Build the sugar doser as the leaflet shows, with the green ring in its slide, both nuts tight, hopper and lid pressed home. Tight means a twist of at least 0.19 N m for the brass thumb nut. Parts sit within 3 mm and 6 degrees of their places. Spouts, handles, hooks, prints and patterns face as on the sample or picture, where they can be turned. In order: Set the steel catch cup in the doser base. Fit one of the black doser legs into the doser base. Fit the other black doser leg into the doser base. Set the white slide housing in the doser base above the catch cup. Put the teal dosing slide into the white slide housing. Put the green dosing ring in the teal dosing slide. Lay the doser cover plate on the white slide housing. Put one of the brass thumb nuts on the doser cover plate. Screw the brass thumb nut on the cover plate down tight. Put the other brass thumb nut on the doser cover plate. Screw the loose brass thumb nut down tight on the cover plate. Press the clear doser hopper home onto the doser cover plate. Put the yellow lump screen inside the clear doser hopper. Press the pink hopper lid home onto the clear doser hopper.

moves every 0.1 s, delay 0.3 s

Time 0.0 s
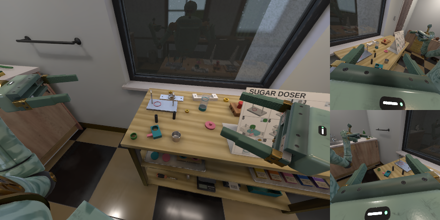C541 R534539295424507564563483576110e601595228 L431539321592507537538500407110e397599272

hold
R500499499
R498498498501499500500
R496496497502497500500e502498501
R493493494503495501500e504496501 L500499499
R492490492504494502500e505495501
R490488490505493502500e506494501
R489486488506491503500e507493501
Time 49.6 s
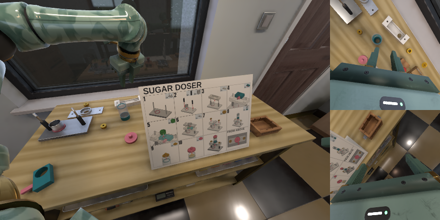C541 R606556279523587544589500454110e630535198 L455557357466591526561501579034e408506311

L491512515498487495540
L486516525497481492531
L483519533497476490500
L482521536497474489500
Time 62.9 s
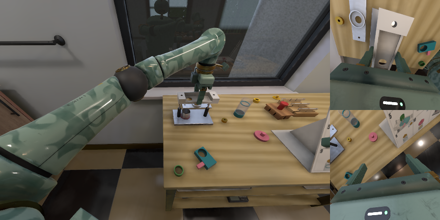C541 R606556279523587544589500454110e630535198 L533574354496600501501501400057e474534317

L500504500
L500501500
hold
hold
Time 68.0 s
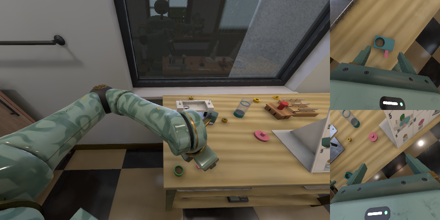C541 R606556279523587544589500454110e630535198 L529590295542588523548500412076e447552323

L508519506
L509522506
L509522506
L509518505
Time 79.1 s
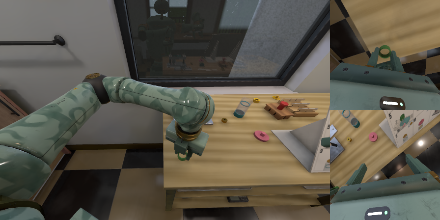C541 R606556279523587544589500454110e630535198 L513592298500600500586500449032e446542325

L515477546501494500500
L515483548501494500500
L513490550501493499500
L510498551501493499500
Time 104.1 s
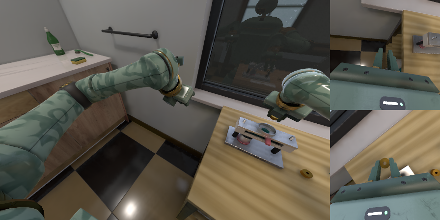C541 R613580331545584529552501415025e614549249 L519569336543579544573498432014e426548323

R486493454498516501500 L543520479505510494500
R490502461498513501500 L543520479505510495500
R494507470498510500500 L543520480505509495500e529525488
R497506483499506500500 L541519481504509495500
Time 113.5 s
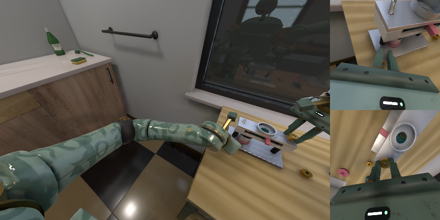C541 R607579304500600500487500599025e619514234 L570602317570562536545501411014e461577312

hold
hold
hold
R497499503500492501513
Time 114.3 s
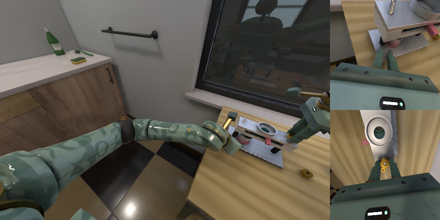C541 R607578304500600500548500588028e617509234 L570602317570562536545500411014e461577312

R500500500501447500500
R500500500501446500500e504512498
R500500499502446500500
R500500499502446500500
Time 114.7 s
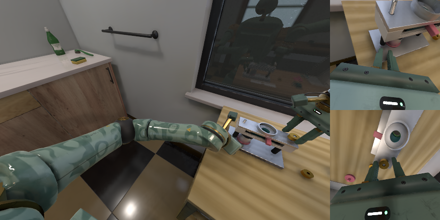C541 R607578305500600500486500599038e619514234 L570602317570562536545500411014e461577311

R500501500501446499500
R500500500501446499500
R500500500502446499500
R500500500502446500500
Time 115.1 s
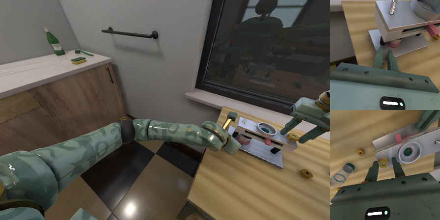C541 R607579305499600500418499558038e622520234 L570603317570562536545500411014e461577311

R500500500501446500500e501508501
R500500500501446499500
R500500500502446499500
R501500499502446499500
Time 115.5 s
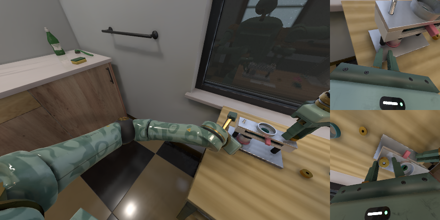C541 R607579305500600500402500480038e623526234 L570603317570562536545500411014e461577311

R501500499501446500500
R500500500501446500500
R500500500502446499500
R500500500502446499500
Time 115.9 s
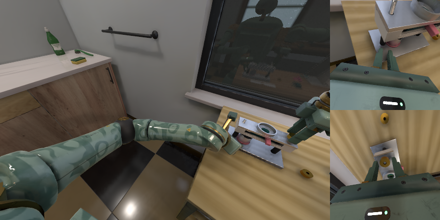C541 R607578305500600501449500414038e623530234 L570602317570562536545500411014e461577311

R500500499501447500500
R500500500501446500500
R500500500502446500500
R500500500502446500500
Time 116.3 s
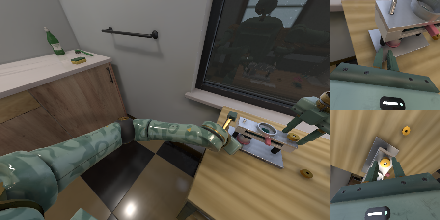C541 R607578305500600500527500404038e623535235 L570602317570562536545500411014e461577311

R500500500502447499500
R500500500502447499500
R500500499501446500500
R500501499501446500500
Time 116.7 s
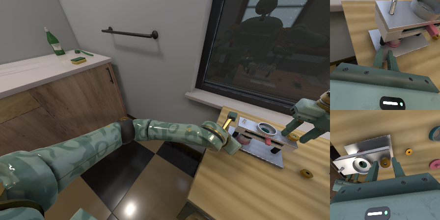C541 R607578305500600500589500455038e623541236 L570602317570562536545500411014e461577311

R500501500502447500500
R500500500502447500500
R500500500501450499500
R500500500501469499500
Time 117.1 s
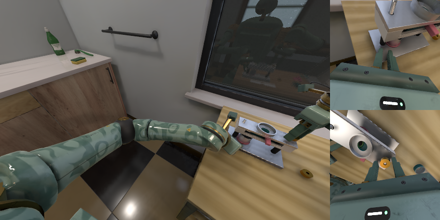C541 R607578305500600500594500534038e622546237 L570602317570562536545500411014e461577311

R500500500500490500500
hold
hold
R500500500500508500462
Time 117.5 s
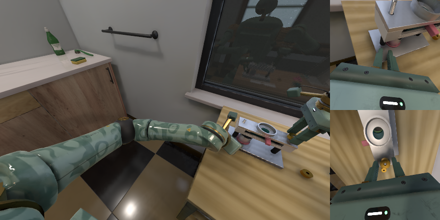C541 R607578305500600500552499585038e620551239 L570602317570562536545500411014e461577311

R500500500500518500500
R500499500499533500500
R499499501498547500500
R499499501498553501500
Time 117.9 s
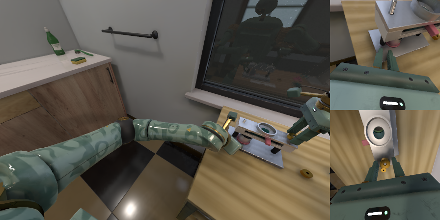C541 R607579305500600500555500583035e620551239 L570602317570562536545500411014e461577311

R499499501498554501500
R499499501498554501500
R499499501498554501500
R499499501498553502500
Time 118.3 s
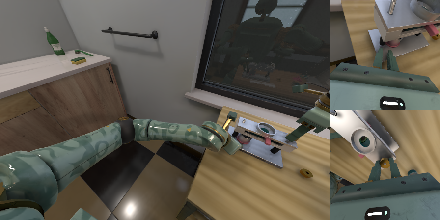C541 R607579305500600501594499534025e622546237 L570602317570562536545500411014e461577312

R499499501498554502500
R499499501499554502500
R498499501499554501500
R498499502499554501500
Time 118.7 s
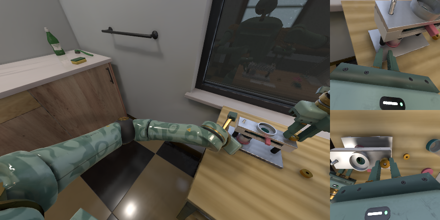C541 R607579305501600500589499455025e623540236 L570602317570562536545500411014e461577311

R498499502499554502500
R498499502499554502500
R498499502498554501500
R498498502498554501500
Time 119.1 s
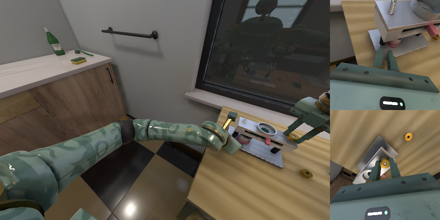C541 R607579305501600500527500404025e623534235 L570602317570562536545500411014e461577312

R498498502499553501500
R498498502499553501500
R498498502498554502500
R498498503498554502500
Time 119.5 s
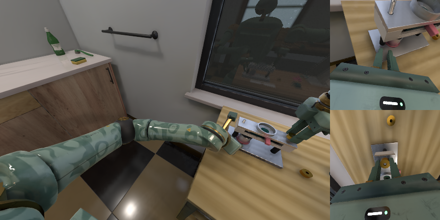C541 R607579305501600500448501415025e623530234 L570602317570562536545500411014e461577312

R498498503499554502500
R497498503499554502500
R497498502499553502500
R497498503499554502500
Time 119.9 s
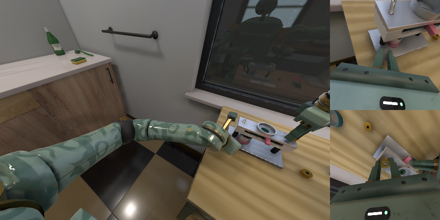C541 R607579304501600500402501479025e622525234 L570602317570562536545500411014e461577312

R497498503499554502500
R497498503499554502500
R497498503500554502500
R497498503500554502500
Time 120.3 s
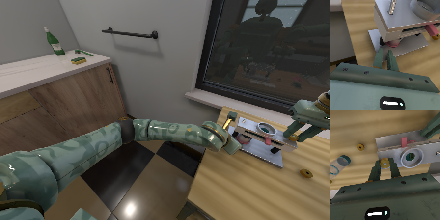C541 R607579304502600500418501557025e621520234 L570602317570562536545500411014e461577312

R497498503499554502500e493483501
R497498503499554501500
R497498503499550501500
R497498503500531501500
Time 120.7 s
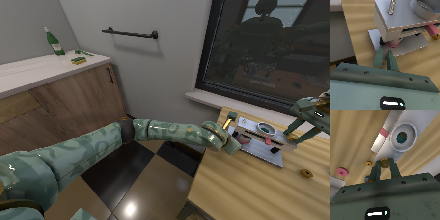C541 R607579304501600500486500599025e620515234 L570602317570562536545500411014e461577312

R497498503500511501500
hold
hold
R497498503500492501513
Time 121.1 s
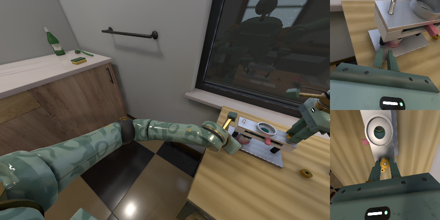C541 R608579304501600500552500586025e617509235 L570603317570562536545500411014e461577312

R497498503501481501500
R498499501501466500500
R500500499501453500500
R500500499501447500500
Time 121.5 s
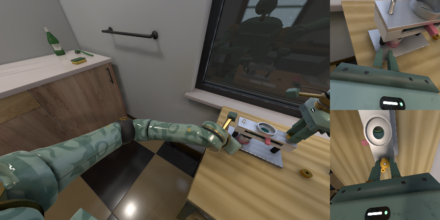C541 R607579305500600500549500587036e617509235 L570603317570562536545500411014e461577312

R500500500501446499500
R500500500501446499500
R500500499501446500500
R500501499501446500500
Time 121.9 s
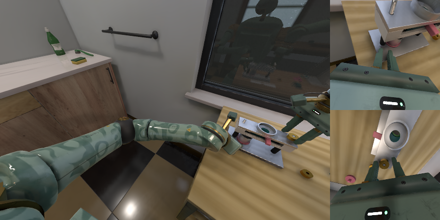C541 R607579305500600500488500599038e619514234 L570603317570562536545500411014e461577311

R500501500502446499500e503510499
R501500500502447499500
R500499499501446500500
R500500500501446500500
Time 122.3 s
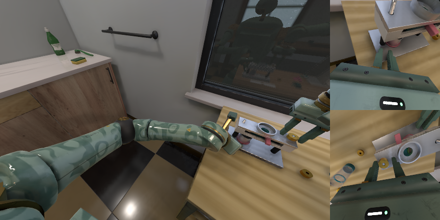C541 R607579305500600500419500558038e621520234 L570603317570562536545500411014e461577311

R500500500501447499500
R500500500502446499500
R500500500502446500500
R500500499501446500500
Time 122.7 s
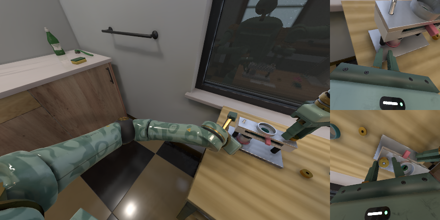C541 R607579305500600500402500481038e623525234 L570603317570562536545500411014e461577311

R500500499501446499500
R500501500502446499500
R500501500502447500500e500508501
R500500500501446500500
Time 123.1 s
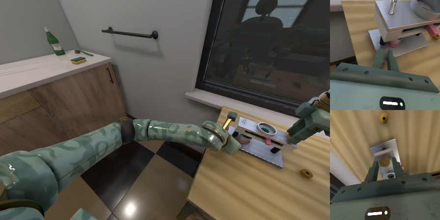C541 R607579305500600500447500415038e623531235 L570603317570562536545500411014e461577311

R500499500501447499500
R500500500502447500500
R500501500502446500500
R500500499502446499500
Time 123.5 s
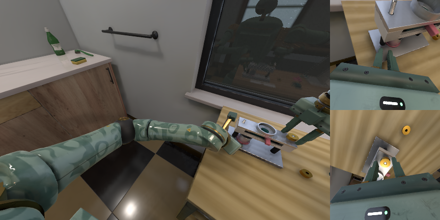C541 R607579305500600500526500403038e623535236 L570603317570562536545500411014e461577311

R500500499502446499500
R500500500501446500500
R500500500501446500500
R500500500502446500500
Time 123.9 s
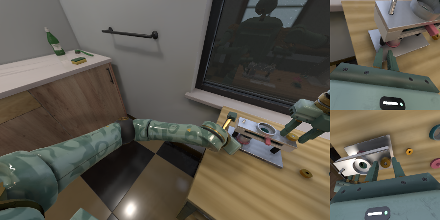C541 R607579305500600500588500452038e623541236 L570603317570562536545500411014e461577311

R500500500502446500500
R501501499501446499500
R501501499501450499500
R500500500501469500500
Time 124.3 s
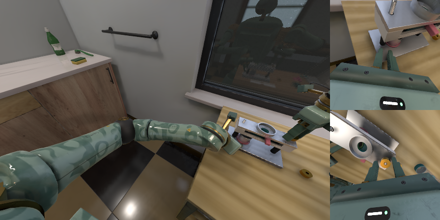C541 R607579305500600500595500532038e622546237 L570603317570562536545500411014e461577311

hold
R500500500500499500500
R500500500
R500500500500500500500
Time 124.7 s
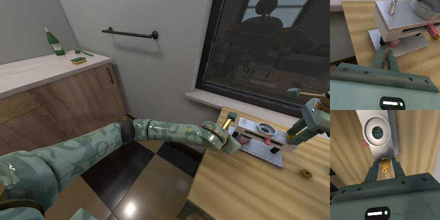C541 R607579305500600500554500584038e621551239 L570603317570562536545500411014e461577311

hold
R500500500500504500462
R500499501500512500500
R500499501499525500500
R500499501499541500500
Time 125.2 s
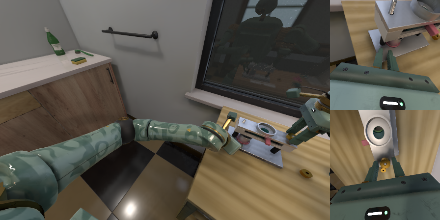C541 R607579305500600500553500585038e620551239 L570603317570562536545500411014e461577311

R500499501498551501500
R500499501498553501500
R499499501498555501500
R499499501498554501500
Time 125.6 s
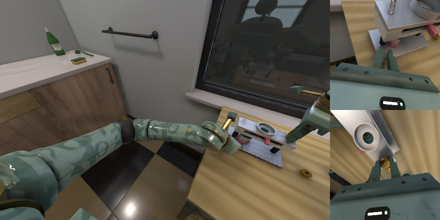C541 R607579305500600501586499552025e621548238 L570603317570562536545500411014e461577312

R499499501498555501500
R499498501498555501500
R499498502499554501500
R499498502499554501500
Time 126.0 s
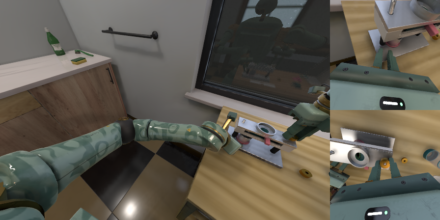C541 R607580305501600500596499473025e623542237 L570603317570562536545500411014e461577311

R499498502499554501500
R498498502499553501500
R498498502499555501500
R498498502499555501500
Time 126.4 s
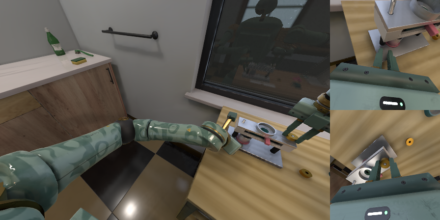C541 R607580305501600500545500411025e623536236 L570603317570562536545500411014e461577312

R498498502498554501500
R498498502498553501500
R498498503499554501500
R498498503499554502500
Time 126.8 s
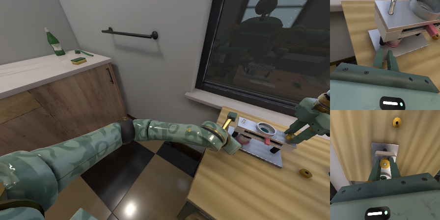C541 R607580305501600500465501406025e623531235 L570603317570562536545500411014e461577312

R498498503498554502500
R498498503498554502500
R497498503499555502500
R497498503499555502500
